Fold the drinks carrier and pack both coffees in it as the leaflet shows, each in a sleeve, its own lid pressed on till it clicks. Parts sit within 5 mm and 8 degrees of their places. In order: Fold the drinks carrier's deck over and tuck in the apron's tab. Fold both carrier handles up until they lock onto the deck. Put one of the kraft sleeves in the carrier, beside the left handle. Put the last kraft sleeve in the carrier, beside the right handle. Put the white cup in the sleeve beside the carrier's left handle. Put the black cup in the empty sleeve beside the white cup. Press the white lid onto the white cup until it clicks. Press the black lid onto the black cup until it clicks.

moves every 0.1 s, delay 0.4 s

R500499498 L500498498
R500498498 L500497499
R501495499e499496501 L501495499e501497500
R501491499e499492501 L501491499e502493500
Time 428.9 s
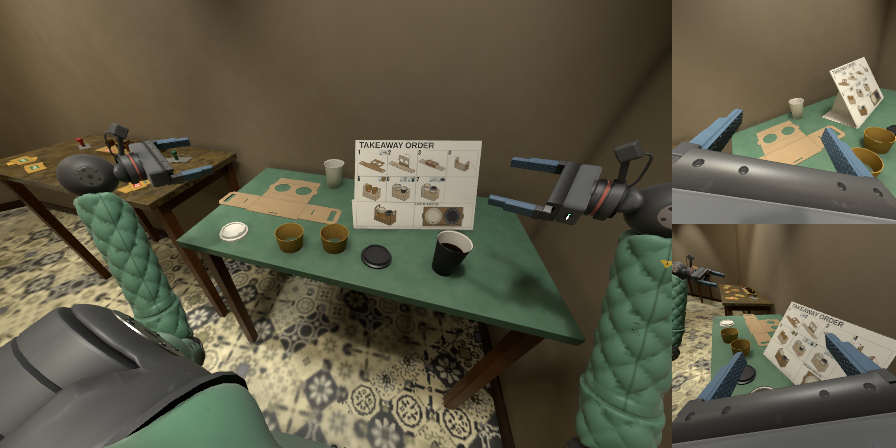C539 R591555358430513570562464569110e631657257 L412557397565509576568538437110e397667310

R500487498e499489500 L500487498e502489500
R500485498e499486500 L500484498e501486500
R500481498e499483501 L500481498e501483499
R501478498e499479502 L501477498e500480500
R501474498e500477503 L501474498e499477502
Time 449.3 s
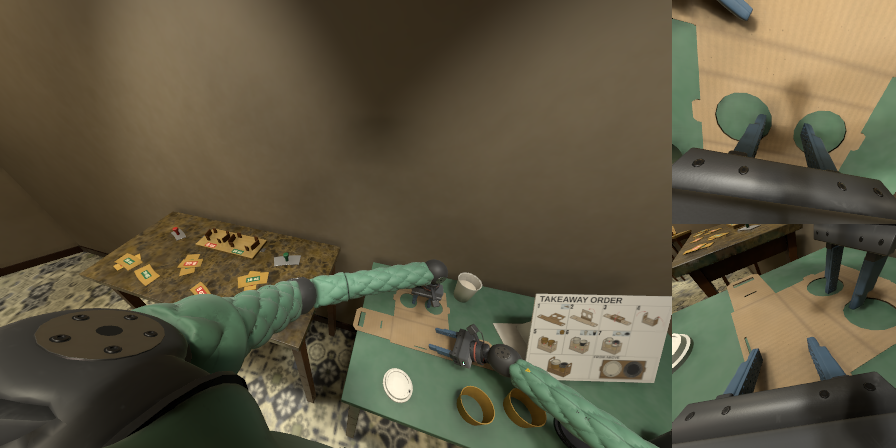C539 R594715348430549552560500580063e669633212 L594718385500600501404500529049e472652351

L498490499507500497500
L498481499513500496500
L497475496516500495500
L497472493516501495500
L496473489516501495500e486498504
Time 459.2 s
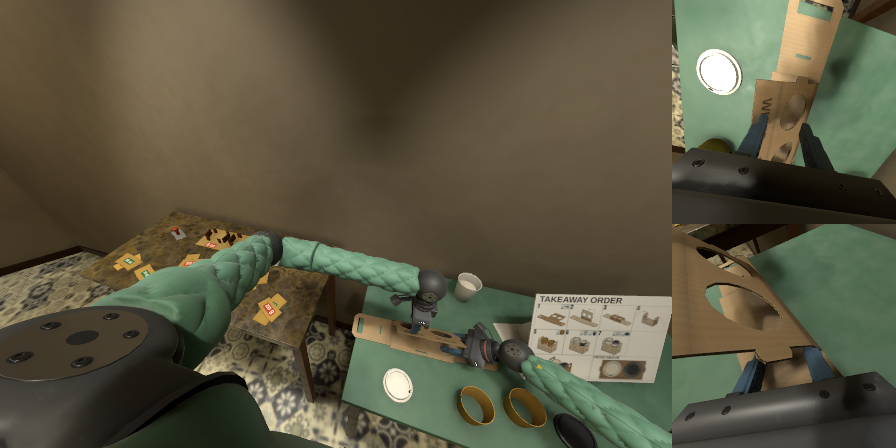C539 R603715345434561544556500583049e675624214 L569687345500600500524500597045e446626375

L498519497
L498519498
L498519499500500500492
L498518501
L499514504501500500479
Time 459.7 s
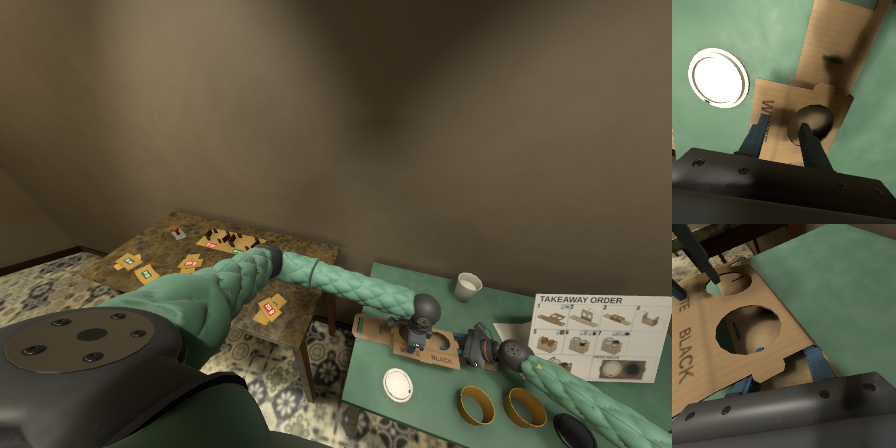C539 R603715345434560545556500583050e675624214 L567703338501600500524500597043e446633370

L500508506
L500504505
L499502504501500499470
hold
hold
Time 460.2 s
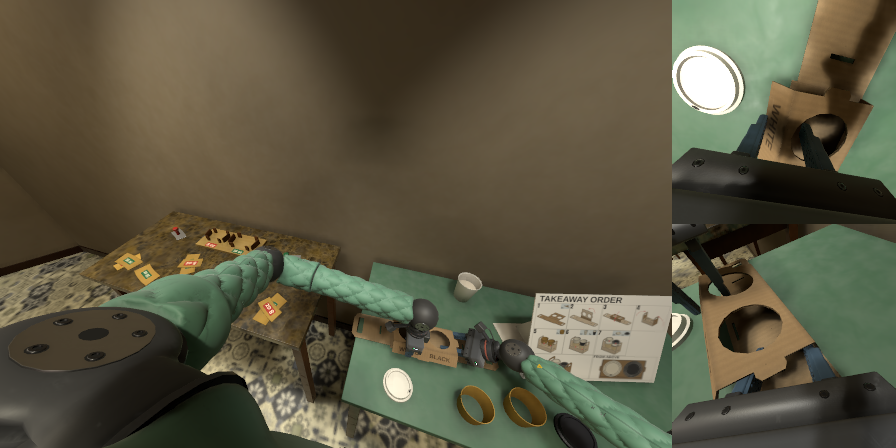C539 R603715346433559545556500583050e674625214 L567710338500600499524501597045e446635368

hold
L499499500500500500492
L499499500500500500492
L499499500501500500494
L499499500501500500494
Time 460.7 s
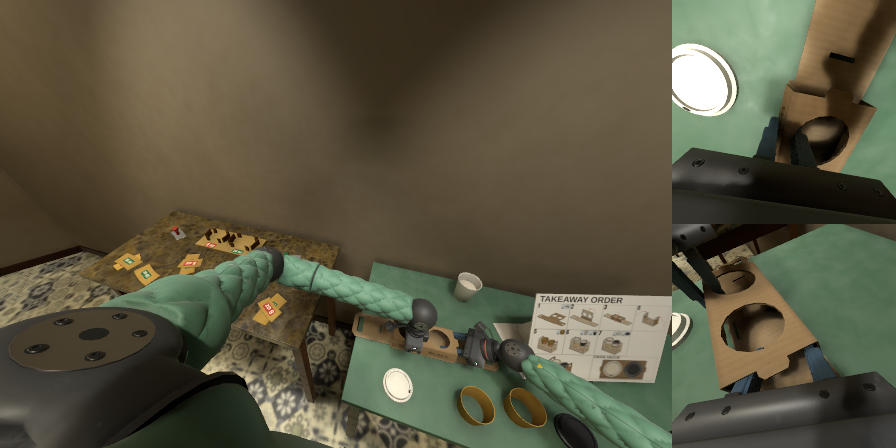C539 R603715346434560545556500583050e674624214 L567711339500600499525501597017e446635368

R497508499500500500500 L499500500501500500494
R497508499503500504500 L499502500
R498507498505500507500 L499504500
R499507498505500508500 L499504501
R498507498504501506500 L499503501
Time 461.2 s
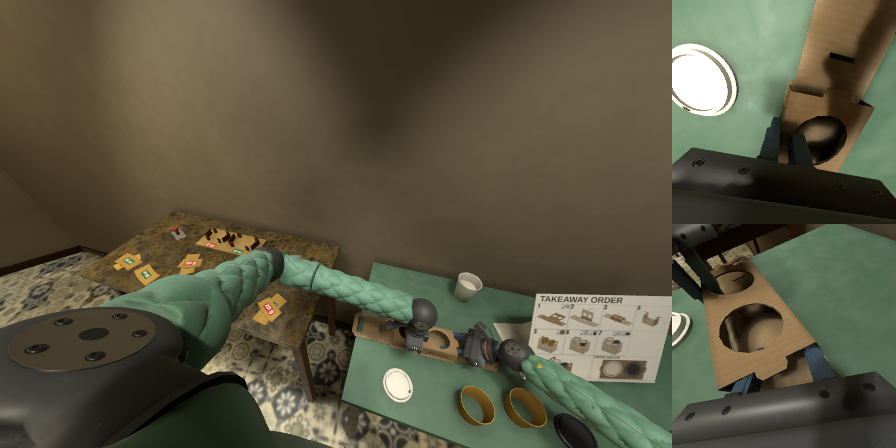C539 R603715345434560545556500583050e675624214 L567711339500600499525501597012e446635368

hold
R497508499
hold
hold
L500501503
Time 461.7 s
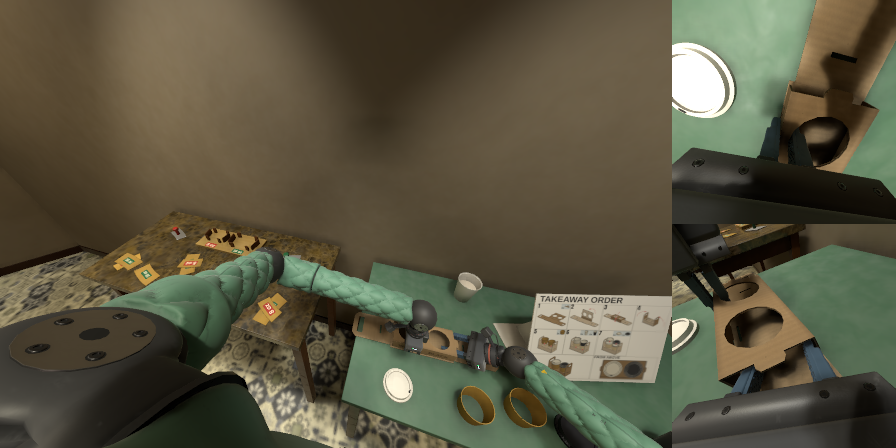C539 R603715345427546549556500583050e669633208 L567713339500600500525500597012e446636368

L500501504
L500500505
L500500505
L500500504
L500500503
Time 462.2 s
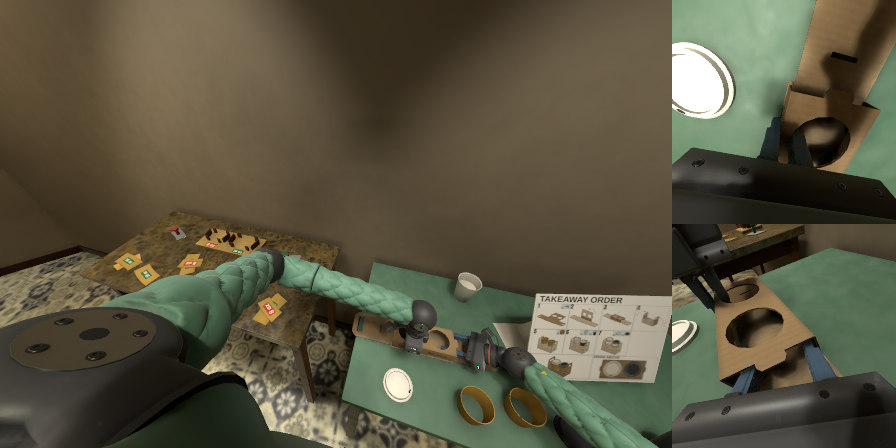C539 R603715346426546550556500583050e669634207 L568713340500600500525500597012e447636368

L500499503
L500499503
L500499504
hold
L499501501
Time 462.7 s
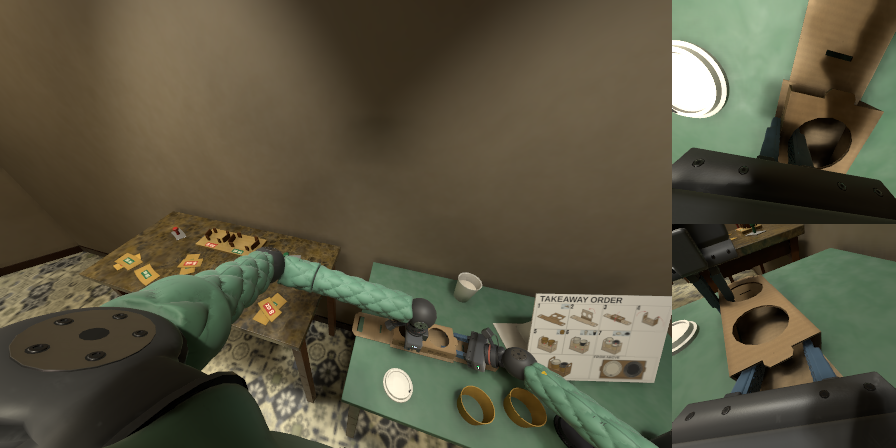C539 R603715346426546550556500583050e668634207 L568714341500600500525500597012e447636368

L499504500
L498506498
L498506497
hold
L498507498
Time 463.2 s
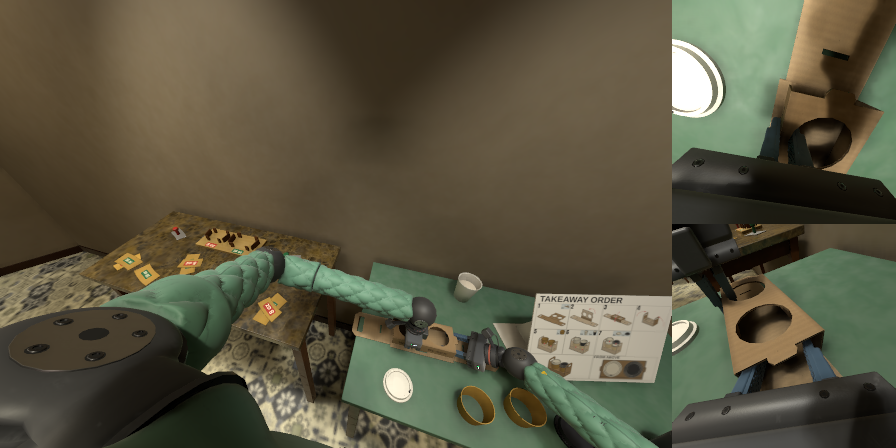C539 R603715346426546550556500583050e668634207 L568714342500600500525500597012e447635368

hold
hold
R498502498 L498501499
R498498498498500497500 L498496498500500500515
R503496495495500493500 L498494498
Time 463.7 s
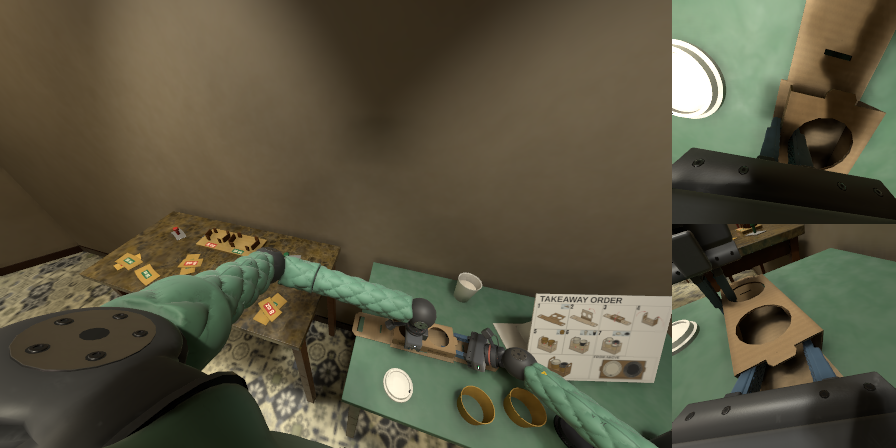C539 R604715346426546550556500583050e669634208 L568714342500600500525500597011e447636368

R509496491492500488500 L498492498
R515495488490500485500e523459518 L498492498
R516494486490499485504e522458519 L498491498
R519493486489499484500e519461518 L499485499
R519492486489499484515e515466517 L498478501500500500513
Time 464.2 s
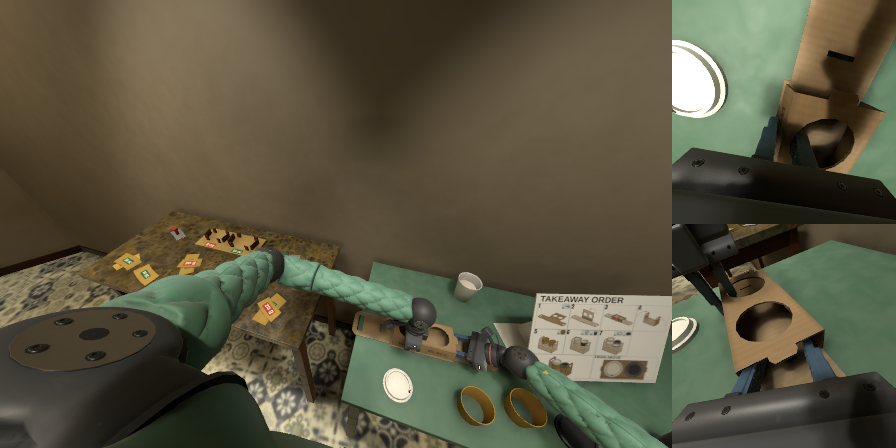C539 R604714344429552548556500583050e670630207 L567713341500600500525500597027e446635367

R518491491491496484500 L491472505
R515493495492491485517 L482471510500499499530
R513494499492488486500 L470481517e472484509
R512493500493488487515 L461494521500500500530e465484506
R512493500494487487500 L457501524
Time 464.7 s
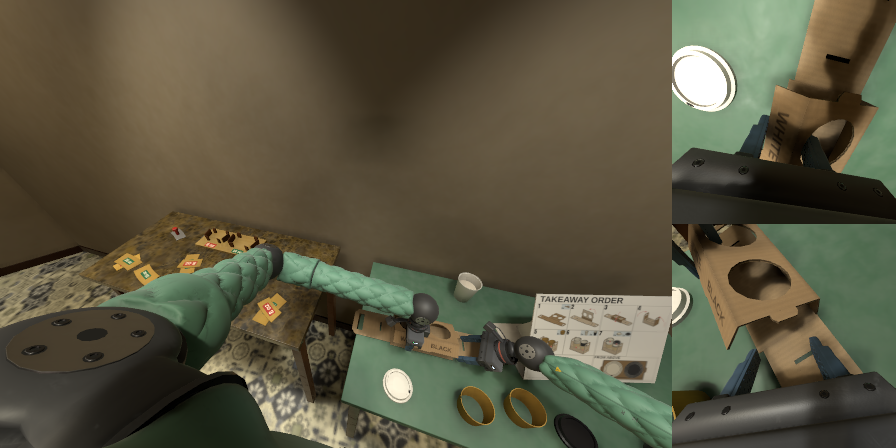C539 R614711337447577535555499584069e682609214 L567705341500600500525500597041e445633369

R513494500494488486508 L458503523500500500516
R513497499493490485500 L458509520
R513499498494493484500 L459514518500500500503
R512503497494495482500 L461518516
R511504497495497482500 L467518513
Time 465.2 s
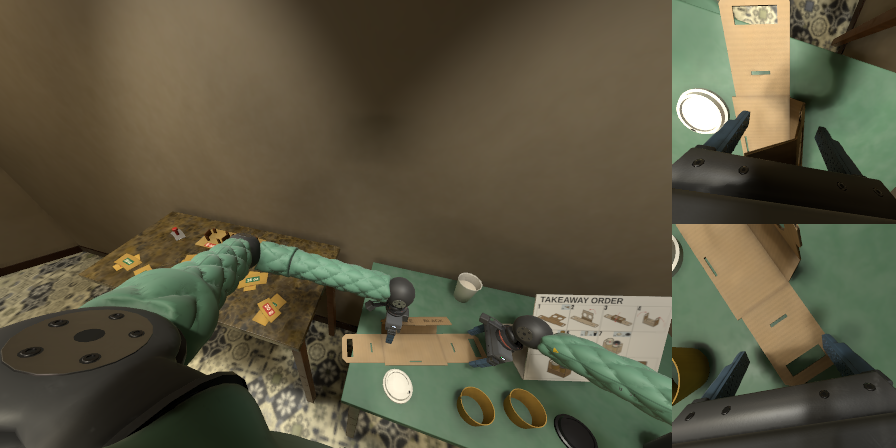C539 R622709336464592515535498594109e685600223 L549700351500600500524500597100e428625371

R508504497496498485500 L474515510
R505502498497499489500 L483510506
R503501498498500494500 L492505502e499498501
R501500499499500497500 L496502500
hold
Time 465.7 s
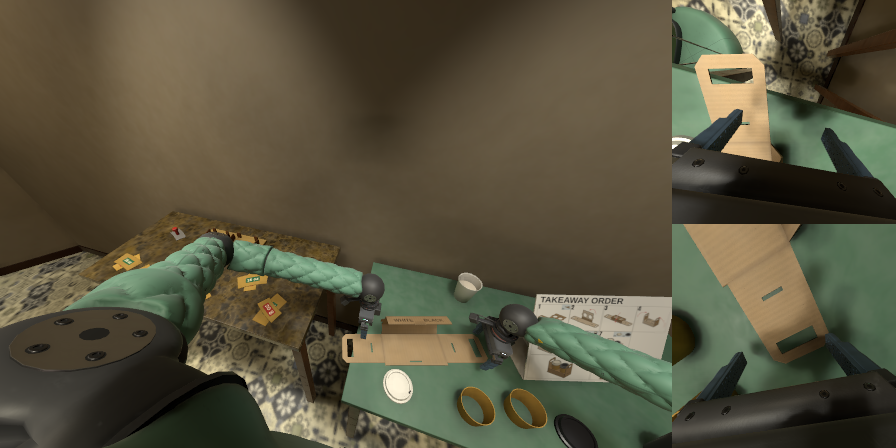C539 R630710335492600503525499597110e684596233 L530708359500600500524500597110e409621368

R499499499
hold
hold
L499499500
hold
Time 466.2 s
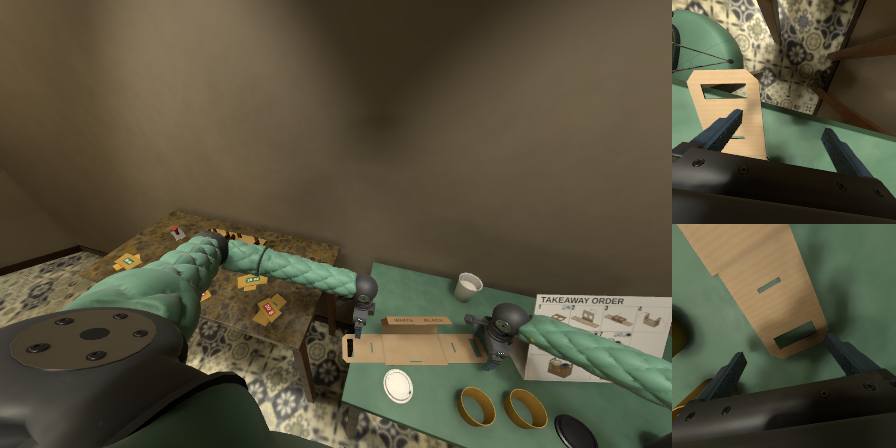C539 R631711335501600500524500597110e683596236 L527710361500600500524500597110e405620367

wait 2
R492499500502500506494 L501492499500498500495
R483500502504501512485 L502483498500497500486
R478501503505501516500 L503474496500495500500
R476500503505501517477 L504469494500493500476
R476499503506502518500e498510494 L505464495500492500500
R475500504506502519491e497513493 L506460495500491500489
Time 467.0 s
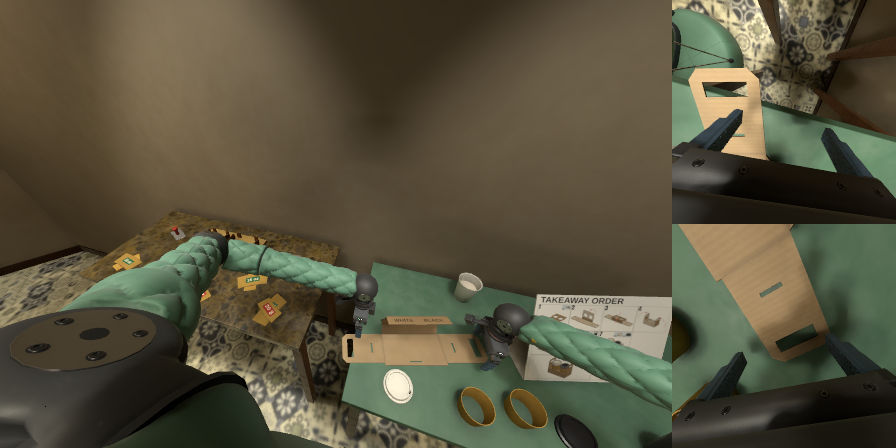C539 R629711335495600502525500597110e684596235 L527708361500600500523500597110e405620367

R475499504506502519500 L507460495500491500500
R475499504506502519492 L509461494500492501489
R476499504506502519500 L516468493500494501500
R476499504506502519491 L526475494500495500493e531499511
R476498504506502519500 L533485494500497500500
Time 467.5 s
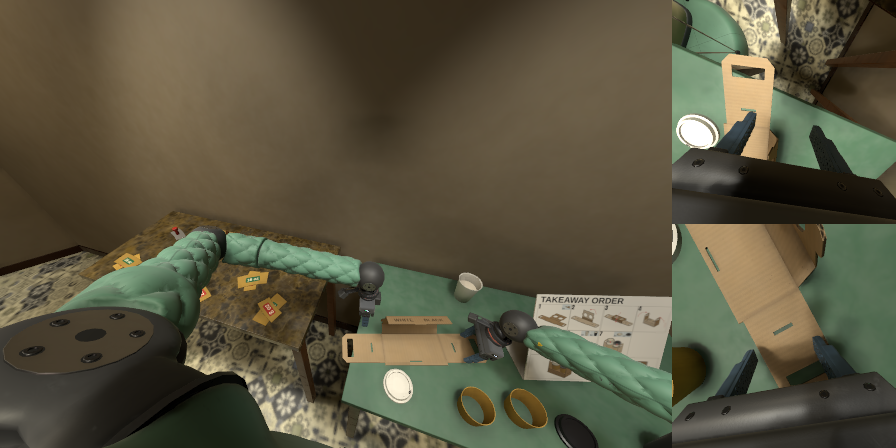C539 R616711338463592512528499596077e683601230 L530690359500600500509500600075e405616370

R476497503506501519492 L538491495500499500492
R476498503506501519500 L538495495
R477498503506502518500 L538495494500500500495
R481503502505502514500 L531499495
R487510502504501510500 L524503496
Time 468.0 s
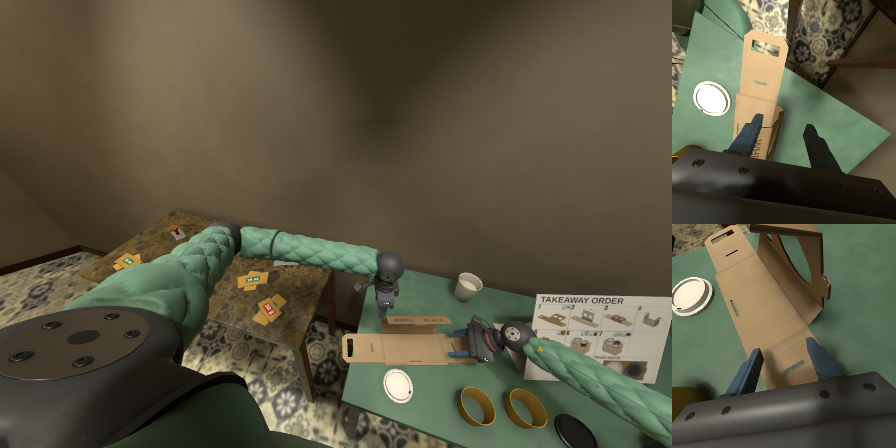C539 R603711340435572522531499595053e680612223 L543677356500600500499500600049e416615374

R490513501503500508500 L513507497
R494513501502500505497 L504510496
R497508501501500502500 L498511491
R497508498500500500500 L498512484
L499512480
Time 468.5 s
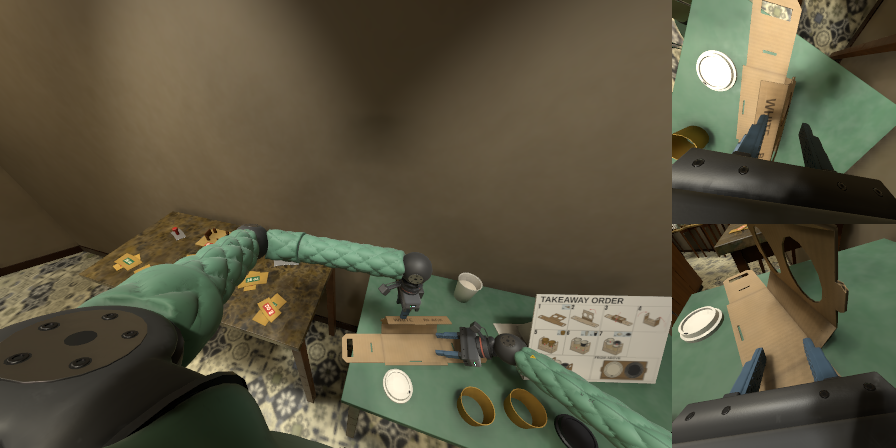C539 R594714342419550529533500594052e672627218 L560678354499600500499500600044e435619376

L500513478
L500514479
R499508498 L499516478
L498517479e505509495
L498517482
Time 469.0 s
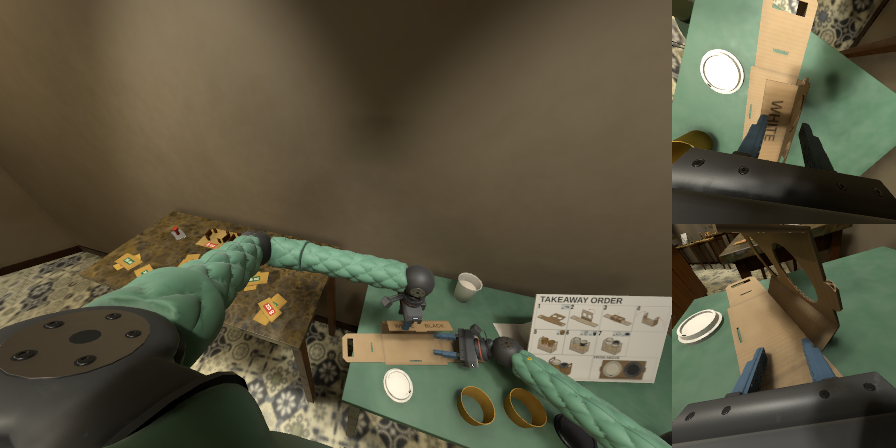C539 R594715343416545530533500594049e669633218 L561684347500600500499500600044e438624375

L499519484
L499521485
L499522487
L499522490
L498522492
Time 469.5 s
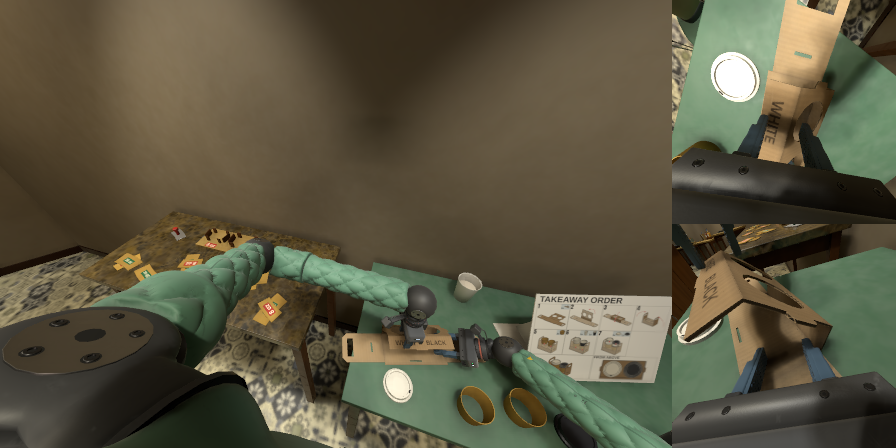C539 R594715343416544530534500594049e669633218 L561694337500600500499500600044e440630371

L498520495501500500489
L498514496
L499508496500500500477
L499505497
L499503498500500500490
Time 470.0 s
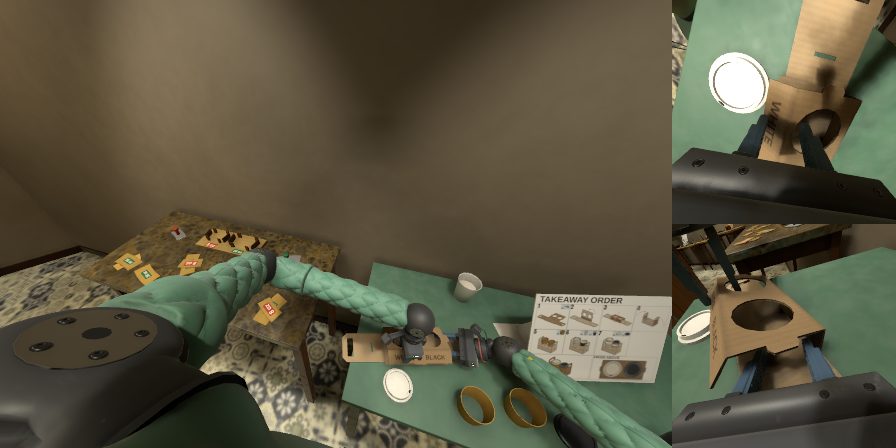C539 R594715344416544530534500594049e669633218 L561706331500600500499500600044e441636367

L499502498
L499501497
L499500498
L499499499500500499497
L499499500500500499491
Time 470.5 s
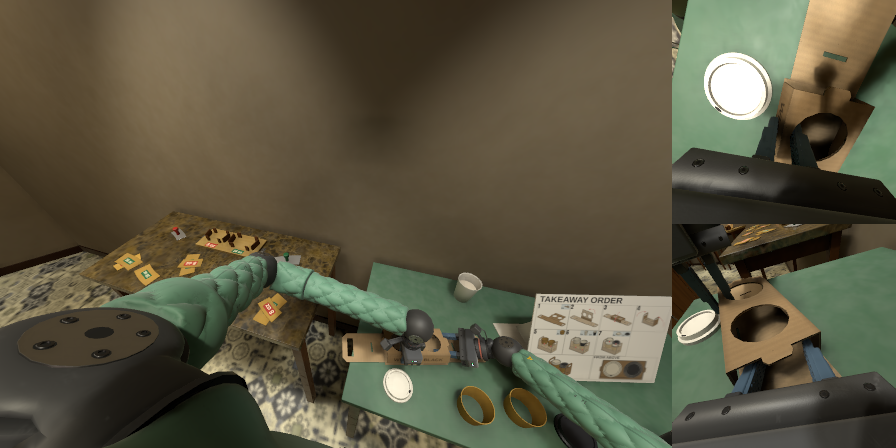C539 R594715344416544530534500594049e669633218 L561710329499600500499500600018e441638365

L499499500501500500491
L499499500501500500494
L499499500500500500494
L499499500500500500494
L499501499
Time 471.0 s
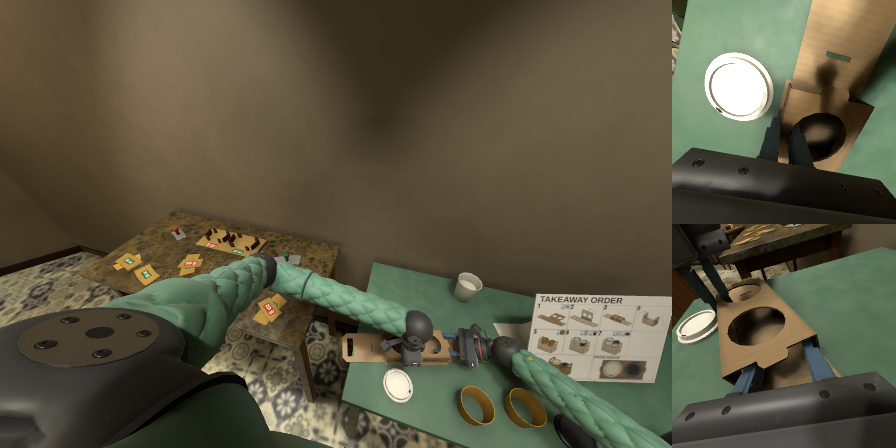C539 R594715343416545530534500594049e669633218 L561711329500600500499500600012e441639364

L499504499
L499505499
L499505500
L499504500
hold
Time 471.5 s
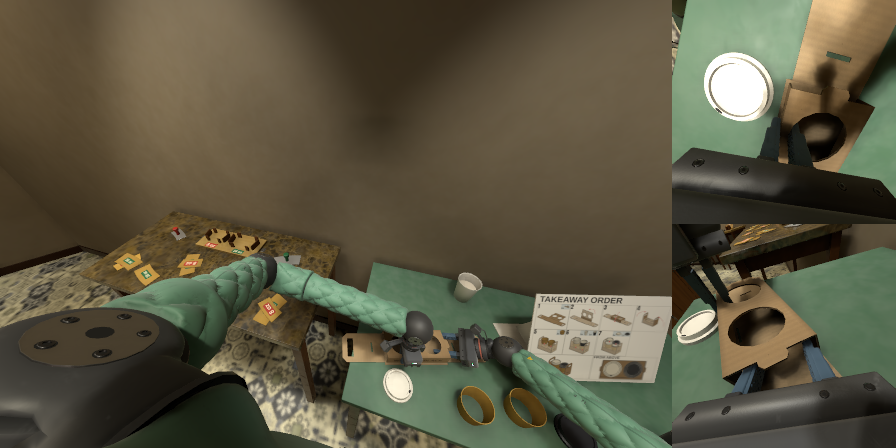C539 R594715343416545530534500594049e669633218 L561711329500600500499500600011e441639364

hold
L499504502
L499503504
L499503505
L499503506
L499503506
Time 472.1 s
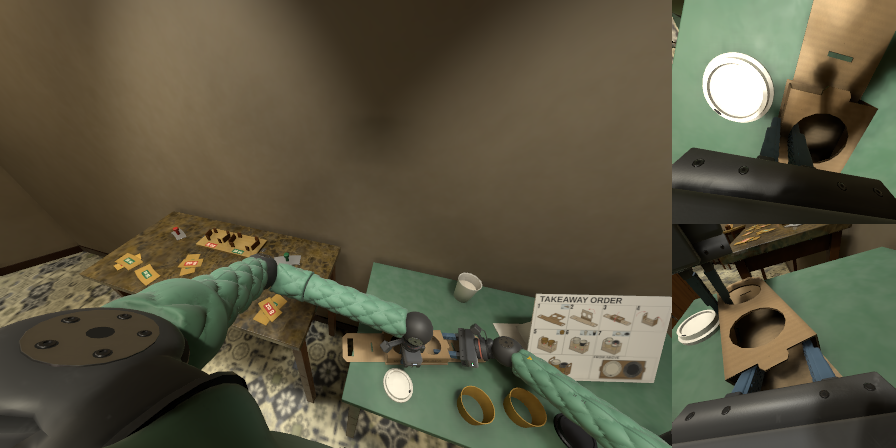C539 R594715344416545530534500594049e669633219 L561712329500600500499500600011e442640364

L499503506
L499503506
hold
L499503505
L499503504
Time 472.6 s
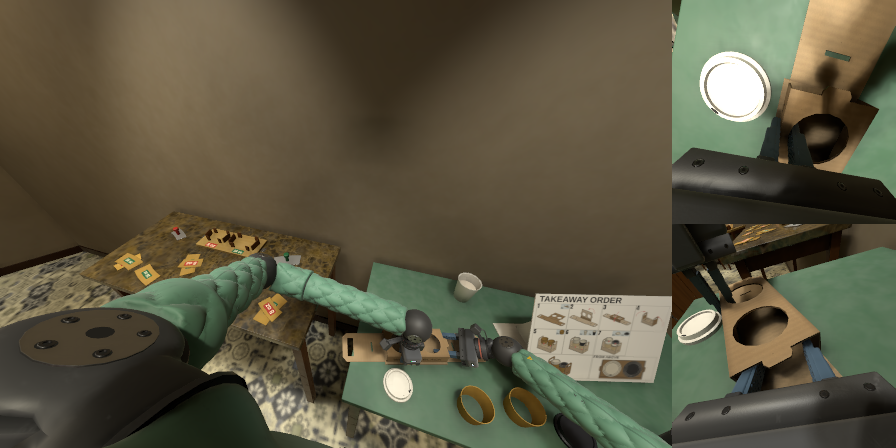C539 R594715344416545530534500594049e669633219 L561712330500600499500501600012e441639365

L499504503
L499506502
L499509501
L499510500
L499510500
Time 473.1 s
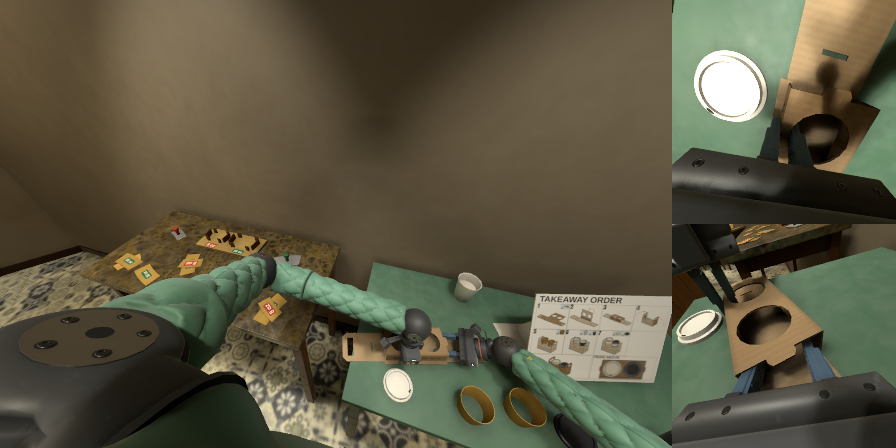C539 R594715344416544530534500594049e669633219 L561712331500600499500501600012e441639365

hold
hold
L499505499
L499501499501500500514
L499499499e504498502
L499498499
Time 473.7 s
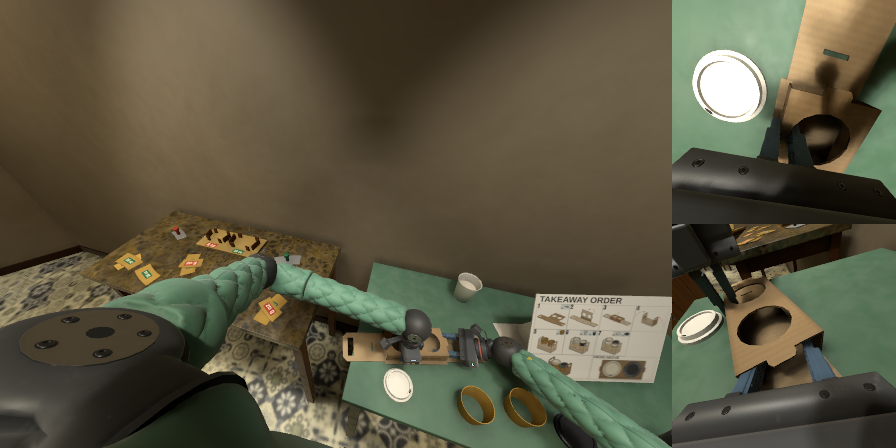C539 R594715344415544530534500594049e669633219 L561713332500600499500501600012e441639365

L499495498
L499494498
L499495499
hold
hold
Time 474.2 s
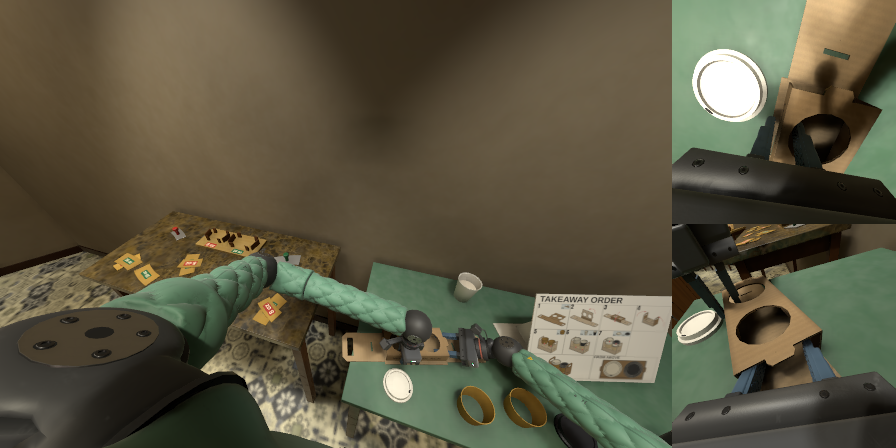C539 R594715344415544530534500594050e668633218 L561713331500600500500500600026e441639365

hold
R498502498 L499493500
R499497498498500496500 L499486500500500500503
R505496496497500491500 L498479500
R512497494495500486500e516472511 L495477501500500500516
R517496492494500483500e518466514 L487478503
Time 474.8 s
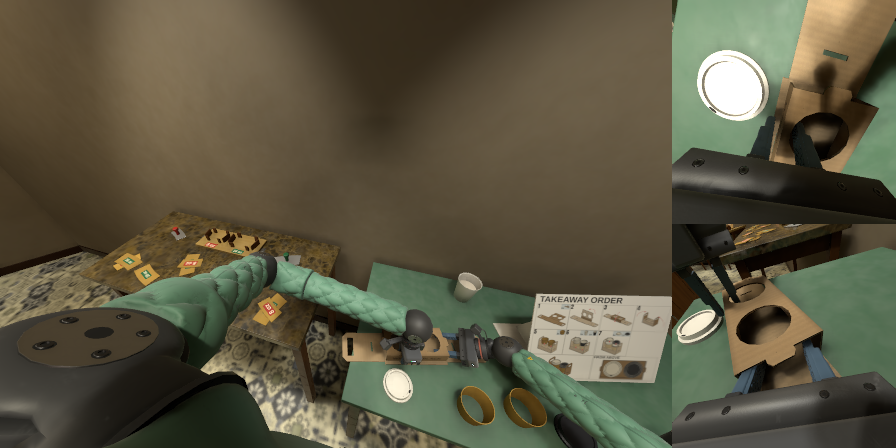C539 R594715343416544530533500594049e669633218 L561711330500600500500500600026e441638365

R520495491494500483505e517467513 L477484506500500500522
R521493491494500482500 L470491508
R521491492494499482519 L467497510500500500519
R518491496495495483500 L466500510
R516493500495491484517 L467501509500501500511
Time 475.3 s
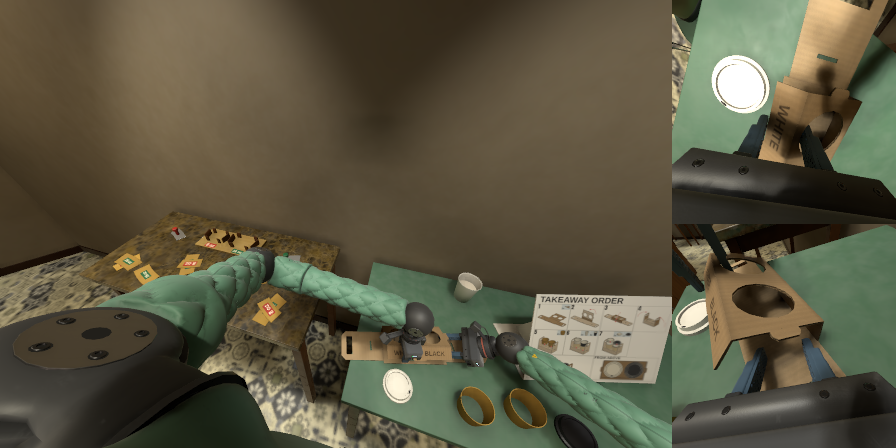C539 R599714340427563526534500594049e676618220 L557701331500600500500500600053e435634367

R515494503496489485500 L467503508e471488500
R513494503497488485514 L467505507500500500511e472488499
R512494503497487485500 L468508507
R513493503497487485509 L467510505500500500505
R513496502497490484500 L469513504
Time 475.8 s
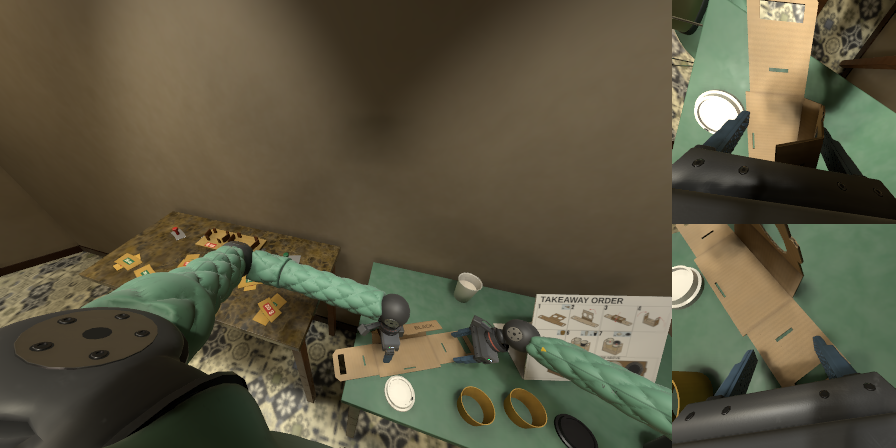C539 R609710338446583516527499596087e682606226 L542700336500600500500500600094e421629367

R511500502498493483500 L472514504
R511503500499495482500 L476514503
R512504500499497481500 L480512502
R509504500499498485500 L487507501
R506502499500499489500 L491504500
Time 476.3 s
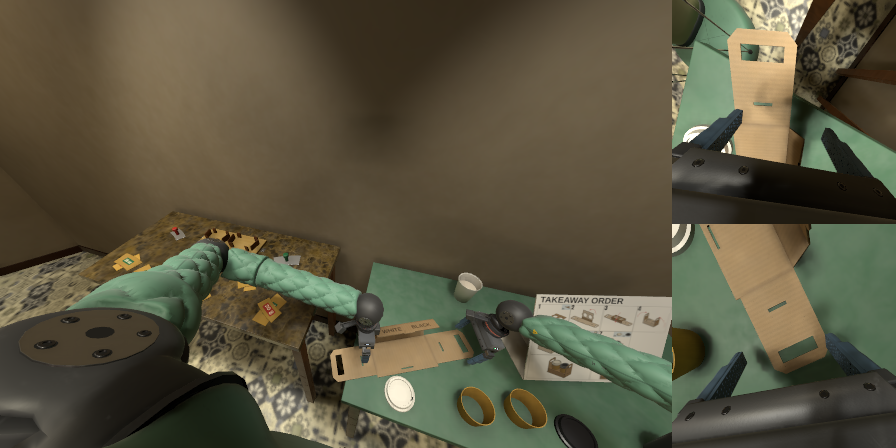C539 R617708340469595502506499600110e683598236 L526705339500600500501500600110e405624364

R504501498500500493500 L495502499
L497501499
hold
hold
hold
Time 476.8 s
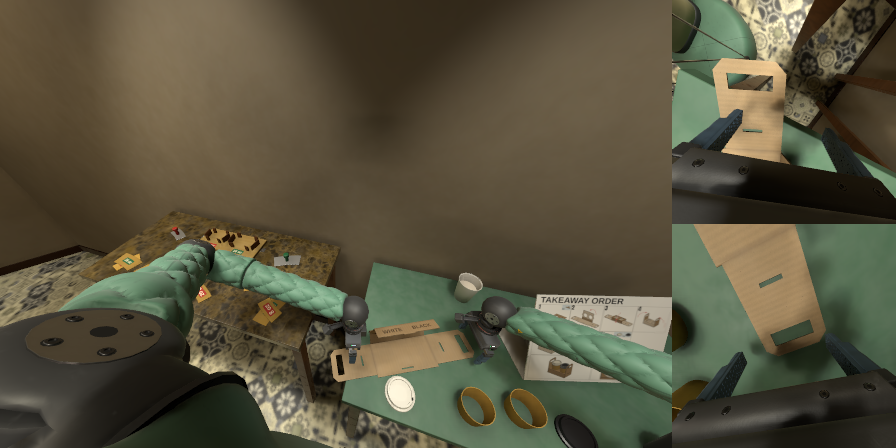C539 R623710340497600500500500600110e682596244 L517710340500600500501500600110e397623361

hold
hold
L500499499
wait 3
R492500499501501506494 L500491499500499500495
R484500499501502512485e499506498 L501483499500497500486
R480501499502502516500e499508495 L503474500500496500500
R478500499502503518491 L504468501500496500482
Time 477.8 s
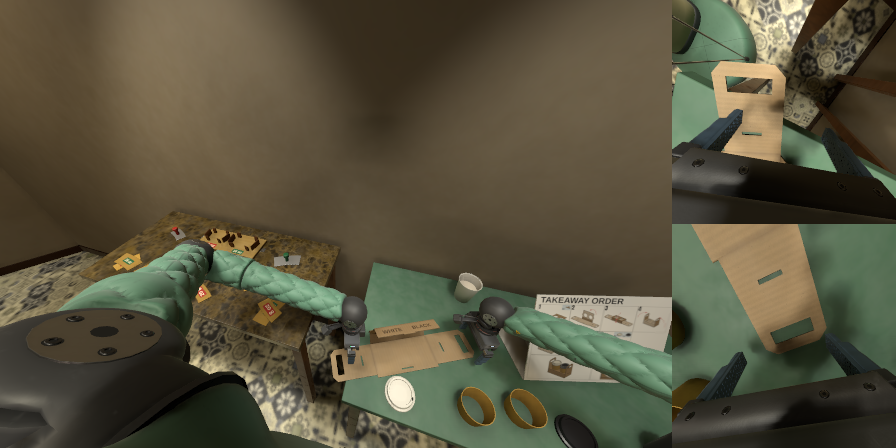C539 R623711340500600500500500600110e681596245 L516711340500600500500500600110e396623361

R477500499502504519500 L504462502500495500500e504487510
R477500499502504520492 L504460501500494500490
R477500499503503519500 L504461501500494500500
R476499499503503520491 L507461502500494500489
R476498499502503520500 L516467502500496500500
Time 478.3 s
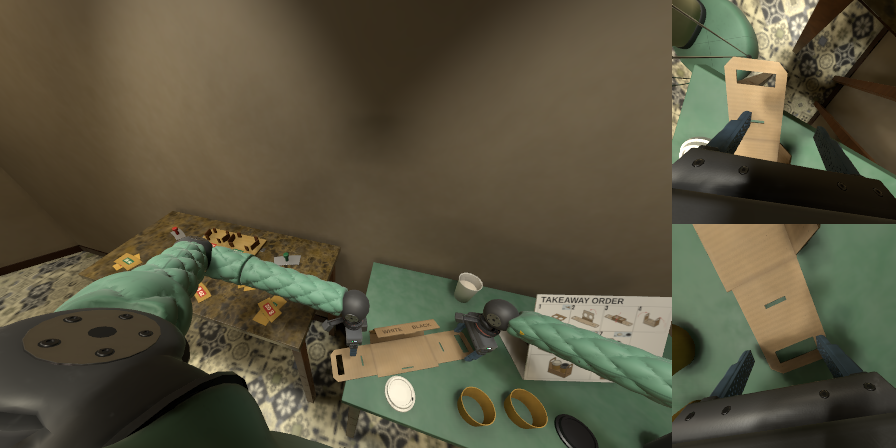C539 R615711340478598502504499600086e682598241 L517701340500600500495500600085e396620363

R477498499502503519492 L527475503500497500492
R478499500502503519500 L534486502
R478499500502504520491 L538492503500499500493
R478498499502504519500 L538495502e543507511
R478498498503503519500 L538496502500500500495
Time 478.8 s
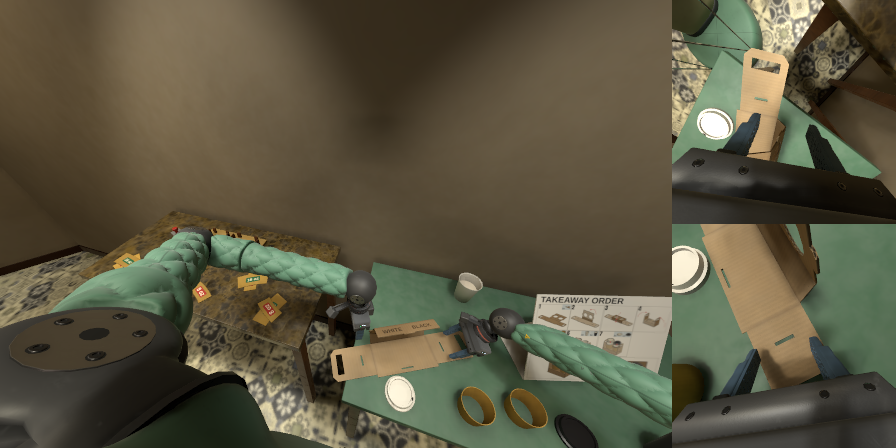C539 R603711340445583508510498599069e680607233 L522681342501600500485500599064e399615367

R483503500503502515500 L532500502
R487510500502502511500 L525504500
R491513500501501508500 L513507499
R494513499501500505497 L503510498
R496508500501500502497 L500512490
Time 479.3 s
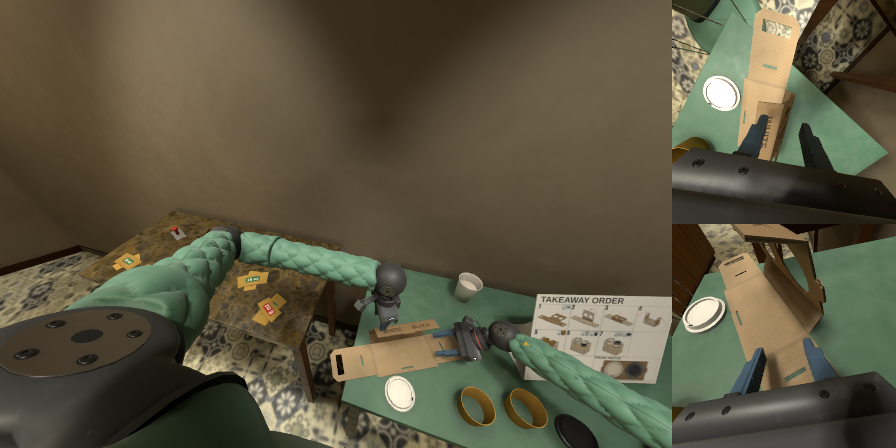C539 R591711340421559514517499599052e674621226 L541676344500600500483500599044e418618373

L501514483
L503515479
L503516478
L503518476
L503519477
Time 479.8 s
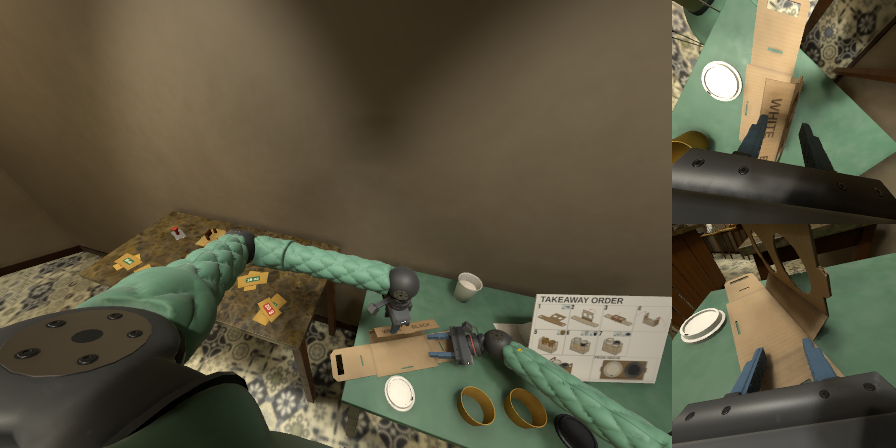C539 R588715341413546517519499598049e669631224 L549681343500600500483500599044e426623373

L502520480
L502522482
L501524485
L501525487e507510493
L500525490
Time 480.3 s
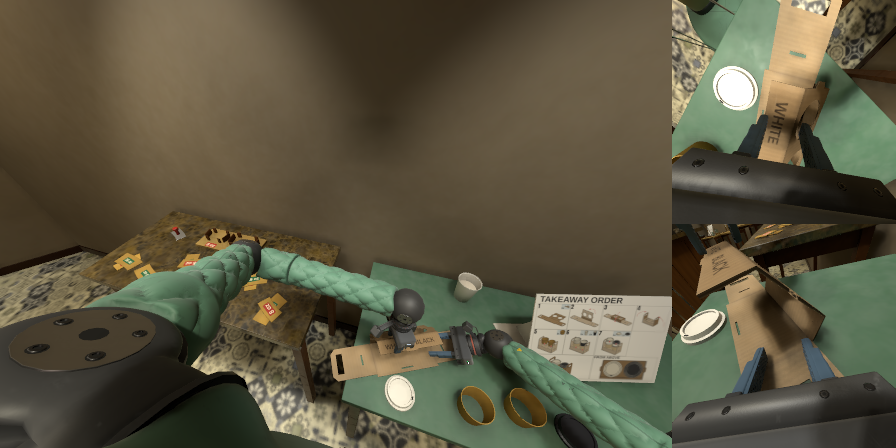C539 R588715342412545517519500598049e668631225 L551691331500600500483500599044e431630369

L500523494501500500489
L499516495
L499508496500500500477
L499504498
L499503497500500500490
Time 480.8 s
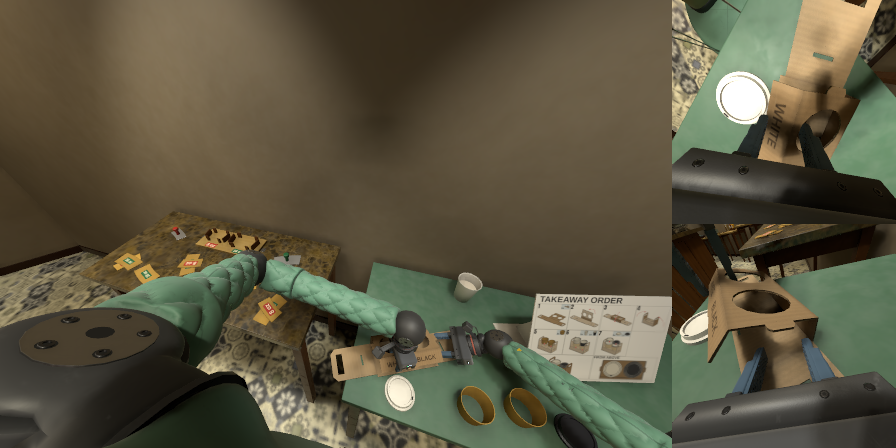C539 R588715342412545517519500598049e668631225 L552704324500600500483500599044e434637365

L499502497
L499501498
hold
L499499499
L499498499500500500492
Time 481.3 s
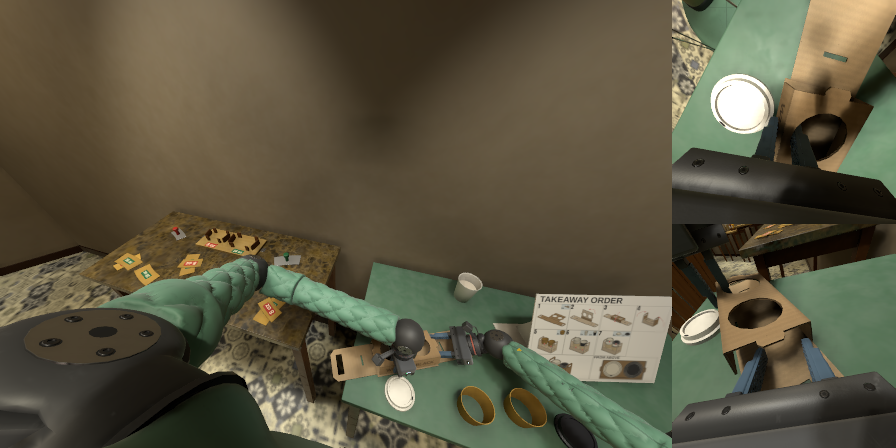C539 R588715342412545517519500598049e668631225 L552710322500600500484500599017e434640363

L499498499500500500492
L499499500501500500494
L499499500501500500494
L499498500501500500494
hold
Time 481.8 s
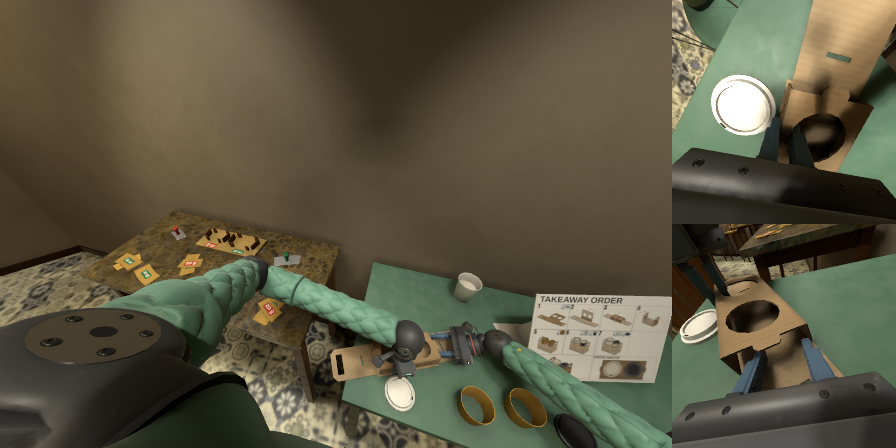C539 R588715342412545517519500598049e668631225 L552710321500600500483500599012e435640362

L499499499
L499501500
L499504500
L499505500
L499505500
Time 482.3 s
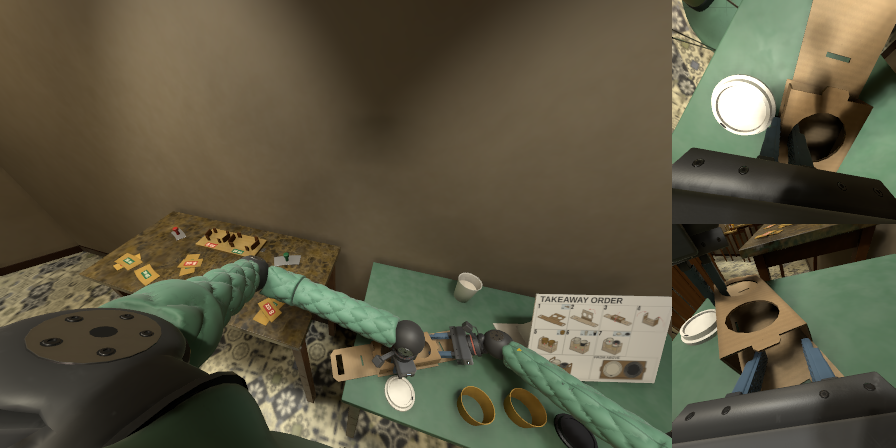C539 R588715342412545517519500598049e668631225 L552710321500600500483500599012e435640362

L499503500
hold
hold
L499502501
L498503503
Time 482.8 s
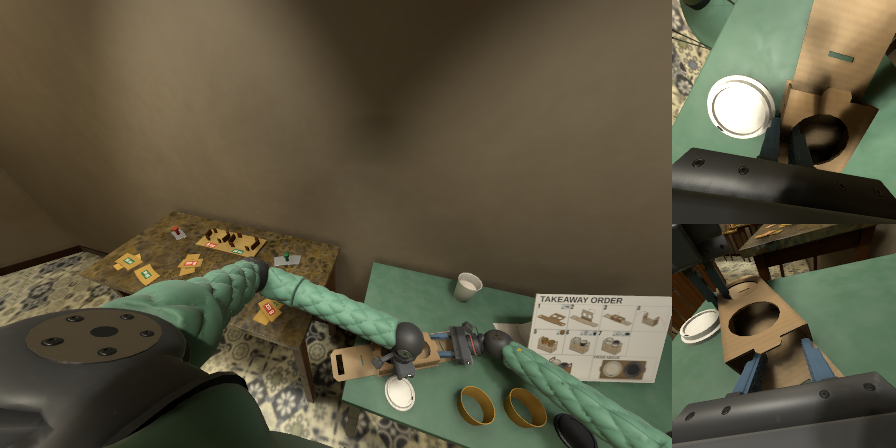C539 R588715342412545517519500598049e669631225 L553713322500600500484500599012e435641362

L498503505500500500500
L498503506
L498503506
L498503506
hold
L498503505
L498503505
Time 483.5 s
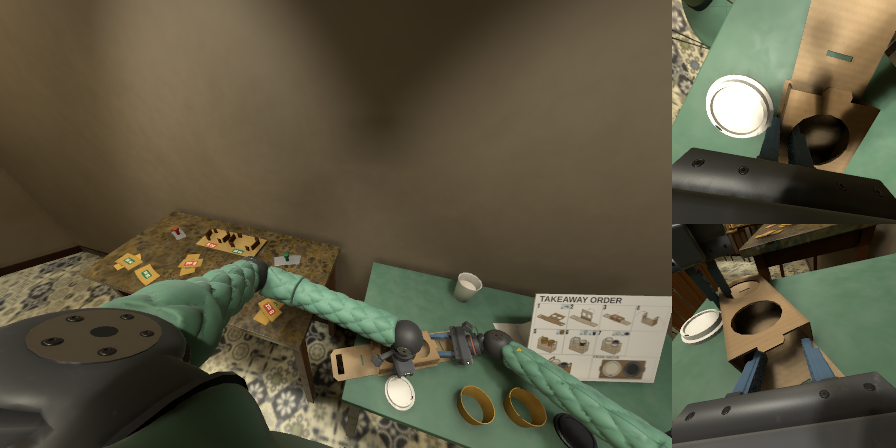C539 R588715342412545517519500598049e669632226 L553713323500600499484501599012e434641363

L498503505
L498505504
L499505501
L499508500
L499510499
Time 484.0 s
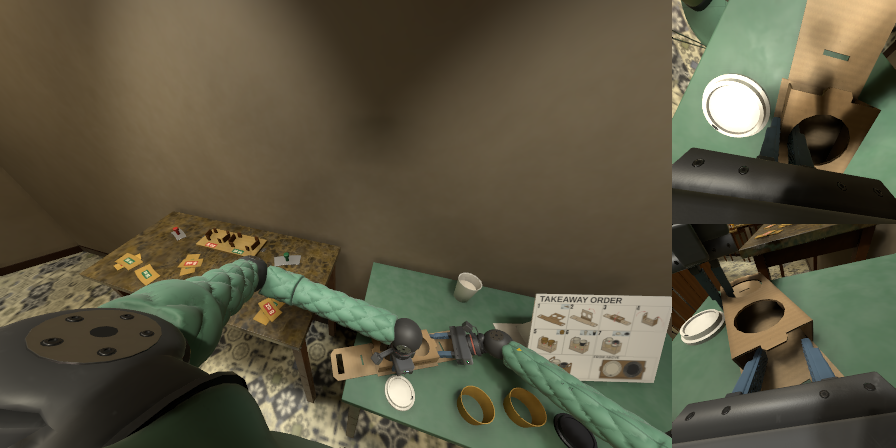C539 R588715342412545517519500598049e669632226 L552713324500600499484501599012e434640363

L499512498
L499513498
hold
hold
hold
